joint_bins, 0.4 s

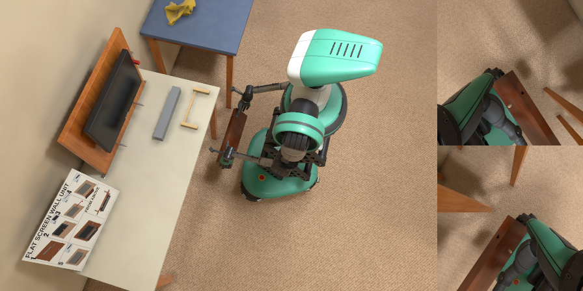R joints 0 8 -13 68 16 -53 97, 354 -141 538, 12 71 -69, 7 -70 -71, 96, tips 15 -36 107, 21 130 107, 3 131 108, -13 131 105, -31 125 83. L joints -2 4 -9 70 13 -54 97, 351 137 540, 15 -72 -68, -2 -69 72, 96, tips 15 36 106, 21 -129 107, 4 -130 108, -13 -131 104, -31 -125 83. Torso joints 295. Base. Camera 163 739 2302, 13 -34 -93, -95 -31 -2

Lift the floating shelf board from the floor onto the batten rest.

127 123 133 120 126 128 122 255 128 128 128 128 128 128 128 128 128 128 128 128 128 128 128 128 124 133 121 126 129 123 255 128 128 128 128 128 128 128 128 128 128 128 128 128 128 128 157 128 128 128
